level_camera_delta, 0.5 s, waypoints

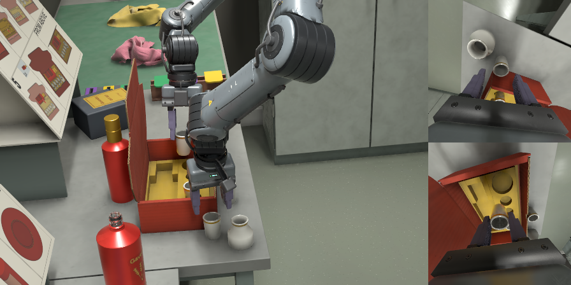R -130 816 1546, -5 96 -28, 100 5 -4, 38. L -61 865 1307, -5 98 20, -98 0 -22, 61. Base. Camera 954, -3 48 88, 100 7 0

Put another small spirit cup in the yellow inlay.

R517541431508493495495 L500500500500500500500 B500500500
